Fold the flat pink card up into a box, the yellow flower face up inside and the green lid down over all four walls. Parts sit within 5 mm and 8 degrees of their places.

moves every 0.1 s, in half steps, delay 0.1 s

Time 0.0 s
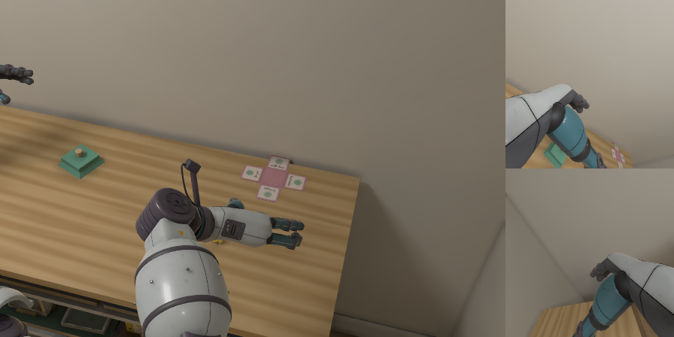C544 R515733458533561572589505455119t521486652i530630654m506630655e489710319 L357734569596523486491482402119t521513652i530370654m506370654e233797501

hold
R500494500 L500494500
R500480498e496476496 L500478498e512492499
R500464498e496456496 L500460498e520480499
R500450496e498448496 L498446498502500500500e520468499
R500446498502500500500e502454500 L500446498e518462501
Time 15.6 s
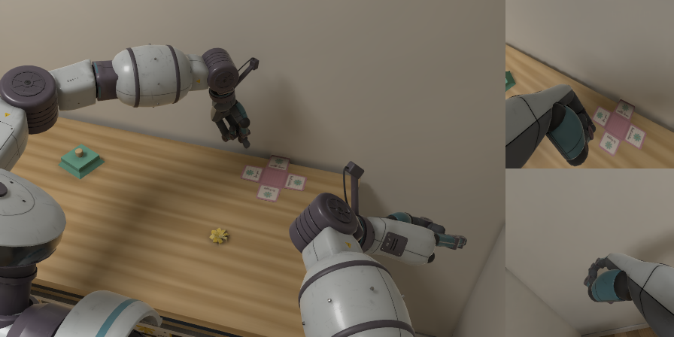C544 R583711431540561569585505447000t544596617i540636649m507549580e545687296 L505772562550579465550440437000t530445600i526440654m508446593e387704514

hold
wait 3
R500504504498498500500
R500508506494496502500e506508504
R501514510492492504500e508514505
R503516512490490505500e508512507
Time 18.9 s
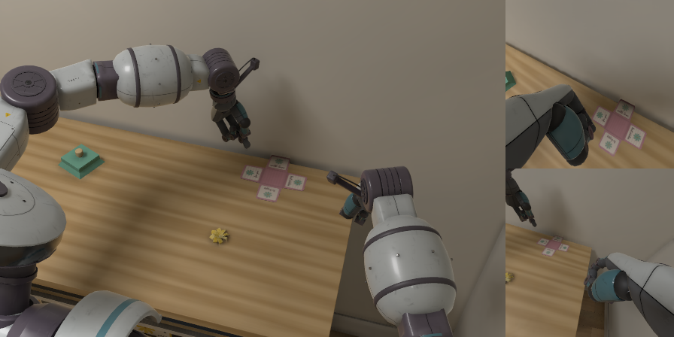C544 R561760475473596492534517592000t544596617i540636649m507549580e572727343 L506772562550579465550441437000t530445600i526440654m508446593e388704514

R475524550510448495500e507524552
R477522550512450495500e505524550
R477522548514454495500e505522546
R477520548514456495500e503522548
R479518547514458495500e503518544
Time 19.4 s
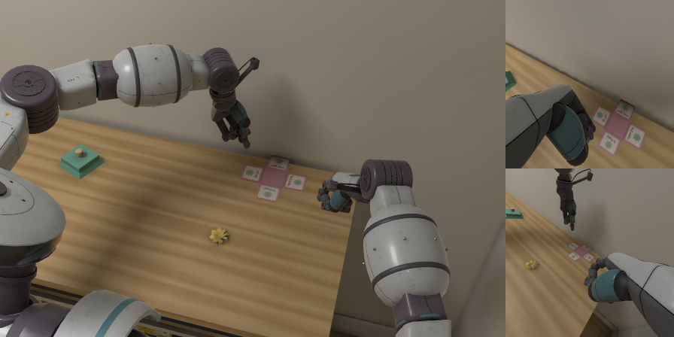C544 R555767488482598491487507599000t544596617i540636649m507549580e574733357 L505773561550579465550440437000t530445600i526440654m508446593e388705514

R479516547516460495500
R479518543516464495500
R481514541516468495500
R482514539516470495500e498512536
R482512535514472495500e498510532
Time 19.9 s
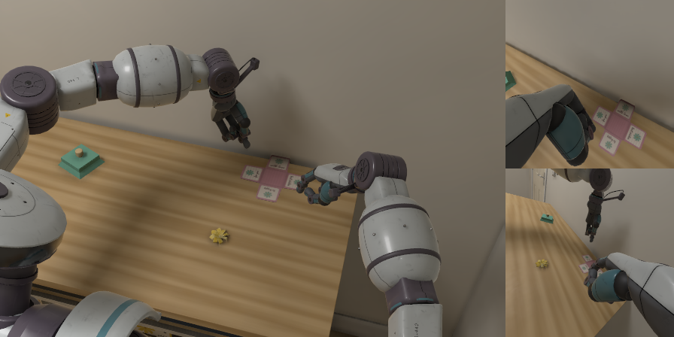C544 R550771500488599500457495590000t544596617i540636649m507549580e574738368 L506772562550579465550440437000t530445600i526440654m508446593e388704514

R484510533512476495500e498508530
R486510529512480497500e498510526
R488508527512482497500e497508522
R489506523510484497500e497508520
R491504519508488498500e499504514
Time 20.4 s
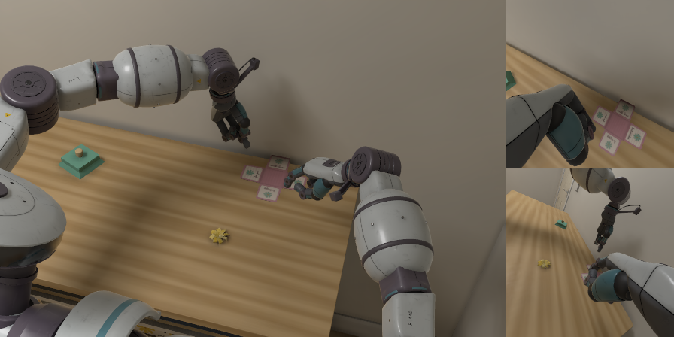C544 R546773507491599508441488580000t544596617i540636649m507549580e573740375 L506772562550579465550440437000t530445600i526440654m508446593e388704514

R493504512506492498500
R495502508504494500500
hold
R500500502
hold
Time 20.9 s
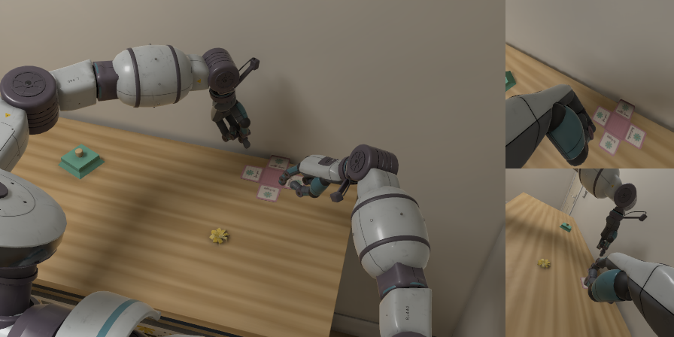C544 R545774510491599511437486576000t544596617i540636649m507549580e573741376 L506772562550579465550440437000t530445600i526440654m508446593e388704514

hold
R499516522
R499532548
R497550574
R498558588
R496564596500502498500
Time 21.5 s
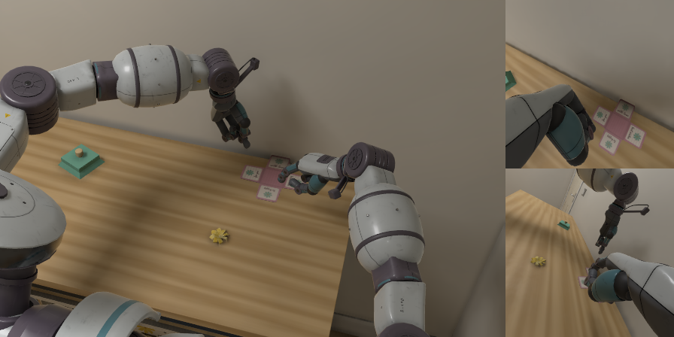C544 R545781521490599510437486576000t544596617i540636649m507549580e570747389 L506772561550579465550441437000t530445600i526440654m508446593e388704514

R496564596e469530588
R498564590502502498500e469524584
R499564580e469524574
R499564552
R500556526 L500500500
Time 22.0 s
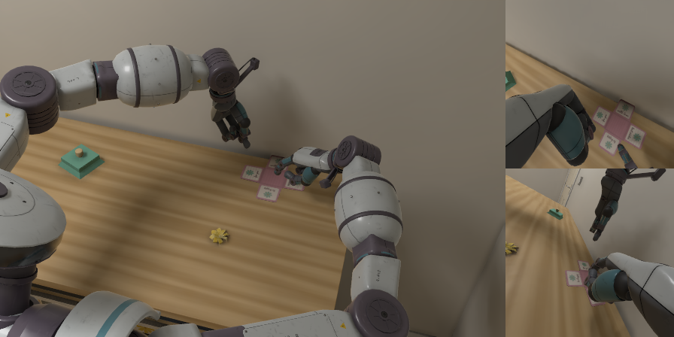C544 R544798543491599510437486577000t544596617i540636649m507549580e562754409 L505772562550579465550440437000t530445600i526440654m508446593e388704514

R500540506
R502524500
R500514500
R500514500
R500516500
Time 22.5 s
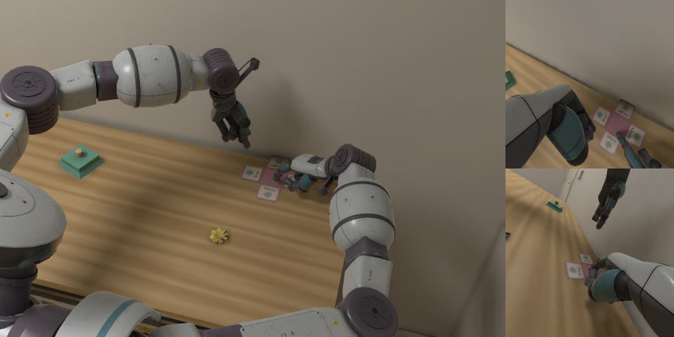C544 R544806545491599511437486577000t544596617i540636649m507549580e561757410 L505772561550579465550440437000t530445600i526440654m508446593e387704514

R500514500
hold
R500502500
hold
hold
hold
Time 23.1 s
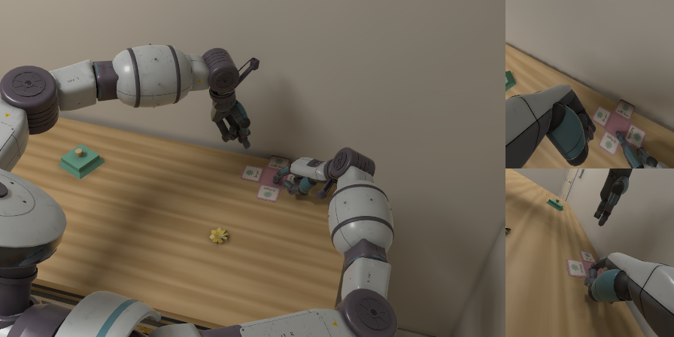C544 R544808545492599511438486577000t544596617i540636649m507549580e560758410 L505772562550579465550440437000t530445600i526440654m508446593e387704514

R500504500
R500508500
R500510500
R500510502
R500500500
hold
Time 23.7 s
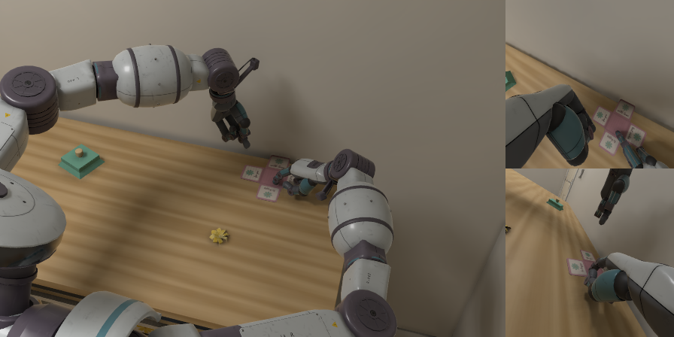C544 R544809545491599511438485577000t544596617i540636649m507549580e560759410 L505772561550579465550440437000t530445600i526440654m508446593e387704514

hold
hold
hold
hold
R500504502i500499501
R498506500
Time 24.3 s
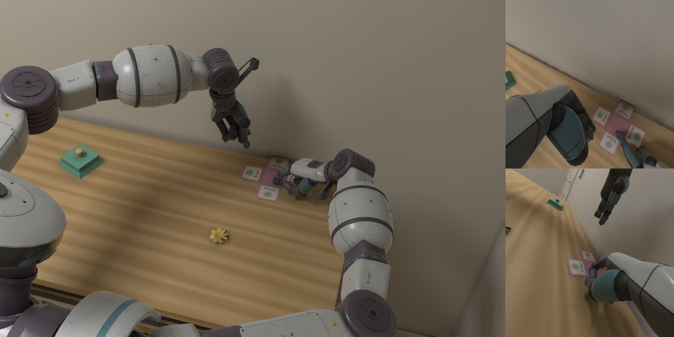C544 R544809545491599511438486577000t544596617i540636650m507549580e560759410 L505772561550579465550440437000t530445600i526440654m508446593e387704514

R499506486
R502506470
R503506454
R505506446i501498501
R506504443
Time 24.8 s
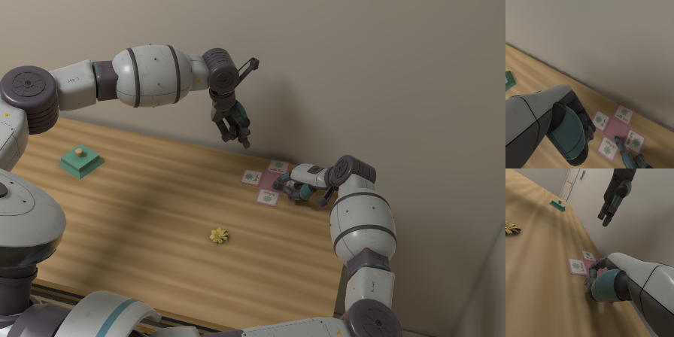C544 R545810536491599512438485577000t544596617i540639649m507549580e563759402 L505772561550579465550440437000t530445600i526440654m508446593e387704514

R506504443
R506504443i500495501e519486445
R504504442 L504502500
R504506442 L520514495500504500500
R504506444i500496502 L541530487500510500500
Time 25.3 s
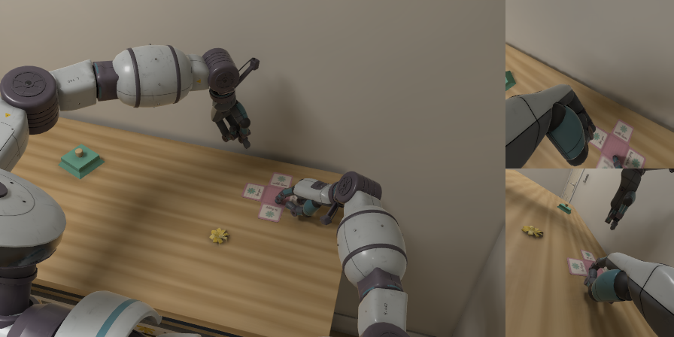C544 R546809522491599512438485577000t544596617i540637649m507549580e568756387 L508774561549579464549440436000t530445600i526440654m508446593e389705514

R506506443 L563546480502516498500
R508506441i500495502 L577556477502518498500
R506506443 L583558475502520498500
R505506446i500494502 L585560475502520496500e582568469
R505506452i500494502 L583558477504520496500e578580463
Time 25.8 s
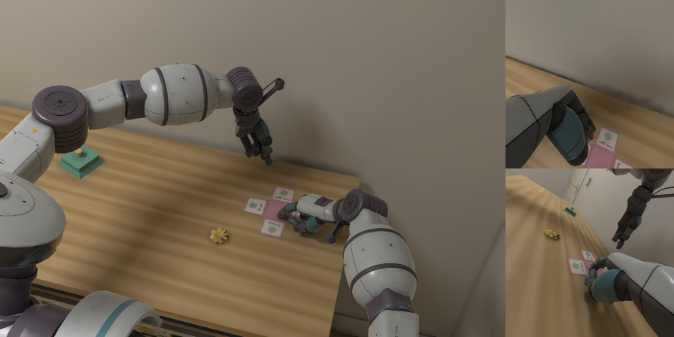C544 R547809509491599512438485577000t544596617i540637649m507549580e570753373 L525786555544579457538440429000t530445600i526440654m508446593e407717508

R504506462496500498500 L575560477502518496500e582574459
R501506482i500494502 L553552485502512498500
R500508500 L530546492
L512530499502502498500
Ri500494502 L504520500
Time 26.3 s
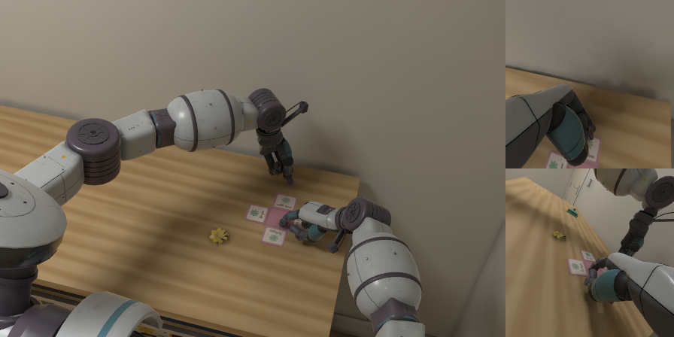C544 R547809505491599512438485577000t544596617i541635650m507549580e571752370 L537798552541578453529440425000t530445600i526440654m508446593e421729500

L502508502
hold
Ri499496502
hold
Ri499496502
Ri499497501
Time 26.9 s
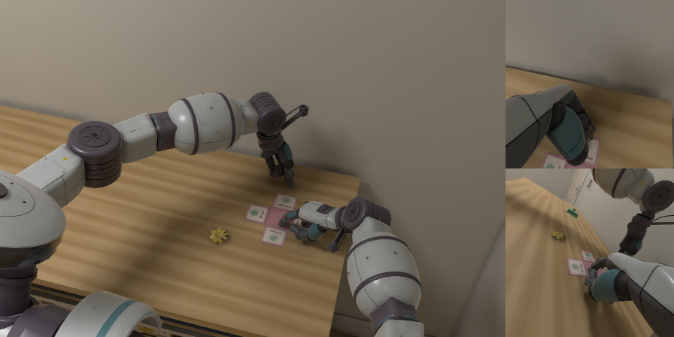C544 R547809505490599512438485577000t544596617i540635650m507549580e571752370 L537799552541578454529440425000t530445600i526440654m508446593e421730500

hold
hold
L500502502
hold
Ri499497501
Ri499498501
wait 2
L498512502
L496520502
L496522502
L498516500502500500500
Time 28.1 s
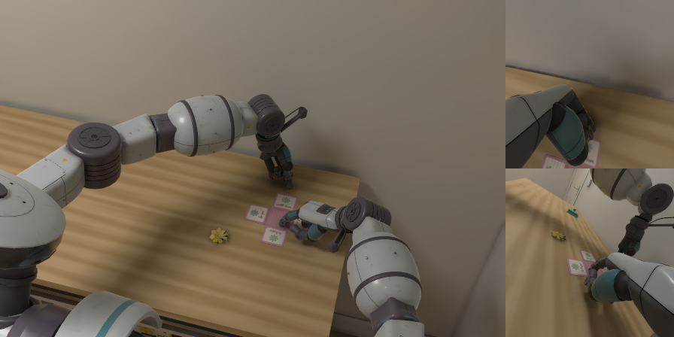C544 R547809505490599512438485577000t544596617i540636650m507549580e571752370 L536802552541578454529440425000t530445600i526440654m508446593e421731500

L500514500
L500512500
Li500499500
Li499497501
Ri500498500 L502508500
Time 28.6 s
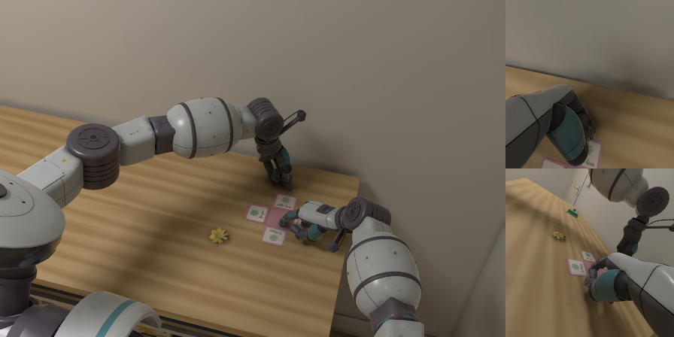C544 R547809505491599512438485577000t544596617i540636649m507549580e571752370 L536803552542579455529441425000t530445600i527444652m508446593e420732501

Li499495502
L500506498
R502510502 L497504486i499494502
L494504474498500502500e475504514
Ri499497502 L492506470i499494502e477510515
Ri499496502 L494508474e479514511
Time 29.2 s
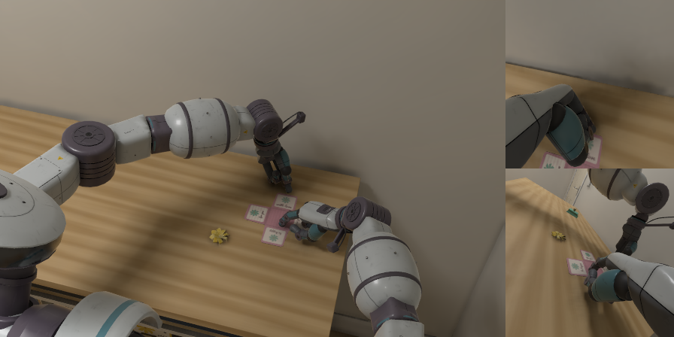C544 R547809505491599512438485577000t544596617i541636649m507549580e571752370 L535803548542579455530441425000t530446600i526442653m508446593e416732503

Ri499497502 L497506482i499495502
L501506484
Ri498498501 L501500490
L499494492i499496501
L499484492
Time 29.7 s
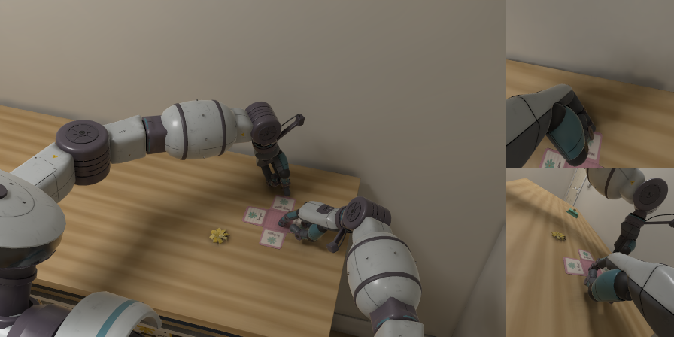C544 R547809505490599512438485577000t544596617i540637649m507549580e571752370 L534802545541579454530441425000t530446600i526438654m508446593e413732505

L499472490
Ri498496501 L497464486500500500500
L495462480i500499500
L492462472i500501500
L490464465
